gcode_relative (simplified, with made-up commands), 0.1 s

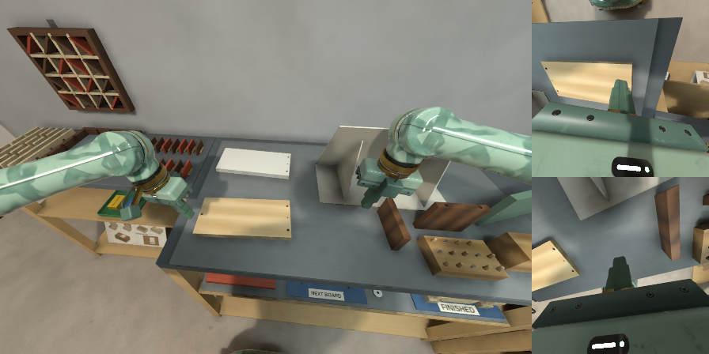R 475 -224 136, 0 6 -100, -14 -99 -6, 0. L 427 231 105, 2 -28 -96, 24 93 -27, 0. Base. Head 5 46. Camera 166 7 526, 70 6 -72, 8 -100 0

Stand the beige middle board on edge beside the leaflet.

T1 G91 G1 X-3.6 Y22.6 Z-2.1 A0.6 B0.5 C-1.3 S0.0
T2 G91 G1 X-1.1 Y6.6 Z-7.1 A1.5 B-0.2 C-0.4 S0.5
